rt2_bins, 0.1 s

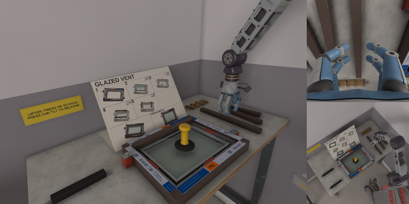R 771 120 63, 0 0 -100, -39 92 0, 42, tips 19 -29 146, 18 29 147, -18 29 146, -18 -29 146. Base. Camera 107 625 429, 91 -18 -37, -22 -97 -6

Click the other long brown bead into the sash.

0 128 128 128 128 128 128 171 128 128 128 128 128 128 128 128 128 128 128 128 128 128 128
